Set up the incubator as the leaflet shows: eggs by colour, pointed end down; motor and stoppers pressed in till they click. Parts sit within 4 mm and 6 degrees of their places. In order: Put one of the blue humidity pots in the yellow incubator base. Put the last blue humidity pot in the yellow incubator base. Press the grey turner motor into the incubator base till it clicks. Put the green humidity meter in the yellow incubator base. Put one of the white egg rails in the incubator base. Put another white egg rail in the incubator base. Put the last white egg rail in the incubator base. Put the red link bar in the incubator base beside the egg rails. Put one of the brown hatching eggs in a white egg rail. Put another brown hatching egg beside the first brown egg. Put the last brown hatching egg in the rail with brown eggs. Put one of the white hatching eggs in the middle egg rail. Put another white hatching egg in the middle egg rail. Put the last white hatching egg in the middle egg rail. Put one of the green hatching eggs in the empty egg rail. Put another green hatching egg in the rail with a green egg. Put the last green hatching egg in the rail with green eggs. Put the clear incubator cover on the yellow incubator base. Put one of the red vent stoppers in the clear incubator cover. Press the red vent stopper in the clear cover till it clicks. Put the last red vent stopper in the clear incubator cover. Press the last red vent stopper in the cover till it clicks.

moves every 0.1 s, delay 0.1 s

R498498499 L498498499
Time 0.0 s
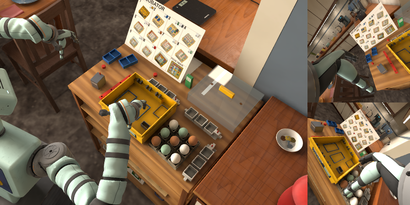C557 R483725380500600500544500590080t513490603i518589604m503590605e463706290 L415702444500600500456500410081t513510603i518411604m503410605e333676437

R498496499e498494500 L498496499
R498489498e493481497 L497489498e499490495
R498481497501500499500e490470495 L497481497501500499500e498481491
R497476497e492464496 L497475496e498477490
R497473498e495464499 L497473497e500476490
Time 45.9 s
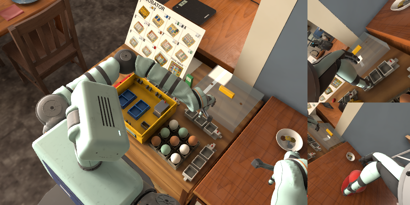C557 R590692316500600500567500574080t513490603i518589604m503590605e539657235 L556750402500600500432500427067t513500605i517421605m503421606e471690418

hold
hold
hold
L503500498500500500500
hold
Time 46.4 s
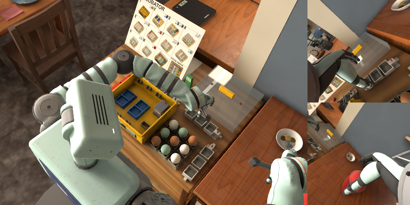C557 R589691317500600500567500574080t513490603i518589604m503590605e539657235 L555750403500600500432500427067t513500605i517421605m503421606e472690417

hold
hold
hold
L497499510m500499499
L496499522t500494500i500504500m500501499
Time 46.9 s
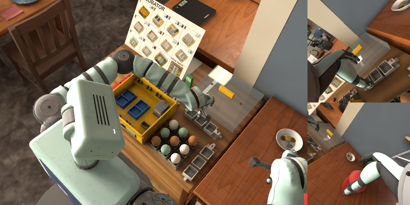C557 R589691317500600500567500574080t513490603i518589604m503590605e539657235 L554750403500600500432500427067t513500605i517421605m503421606e472690417

L493498535500501500500t500498500i500502500
L490498545t500496500i500504500m500505500
L488499551500501500500t500496500i500504500m500505500
L488498553500502500500i500504500m500505500
L488499552t500496500i500504500m500505500
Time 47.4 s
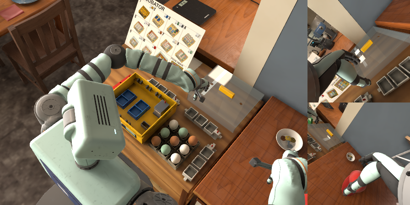C557 R589691317500600500567500574080t513490603i518589604m503590605e539657235 L551750426500600500431500428057t513495605i517426605m503426605e463692425

L488500551t499496500i500504500m500505500
L489503551501501499500t499496500i500504500m500505500
L490506549501502499500t500496500i500505500m500505500
L491511542t500496500i500505500m500505500
L492515532500501500500t500496500i500505500m500505500
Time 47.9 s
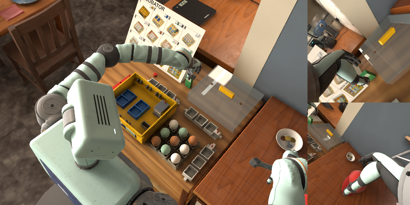C557 R589691317500600500567500574080t513490603i518589604m503590605e539657235 L546753454500600500429500430044t513489605i517432605m503433605e455697431

L495516518t500496500i500505500m500505500
L497513506t500496500
L498507501t500498500m500501500
Lt501489498i500508498m500503499
Lt500498500i500502500m500501500
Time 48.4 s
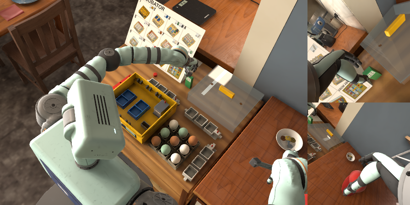C557 R589691317500600500567500574080t513490603i518589604m503590605e539657235 L544760461500600500428500430034t513484605i517438605m503438605e455702431

Li500499500m500500501
Lm500499501
hold
hold
L499505499e503501498
